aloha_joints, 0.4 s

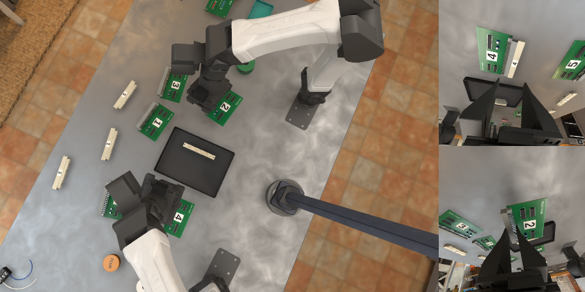R joints 29 -1 116 55 72 -52, 292 -149 70, -2 35 -94, -99 12 7, 17. L joints 28 -8 125 52 76 -54, 280 175 60, 5 -30 -95, 99 12 2, 47. Camera 164 73 866, 7 -14 -99, -88 -47 0
[0.490, -0.135, 2.179, 0.900, 1.326, -0.934, 0.62, 0.503, -0.011, 2.028, 0.967, 1.251, -0.905, 0.22]

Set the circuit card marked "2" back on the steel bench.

[0.511, -0.168, 2.229, 0.876, 1.372, -0.977, 0.66, 0.502, -0.061, 2.203, 0.915, 1.307, -1.256, 0.17]
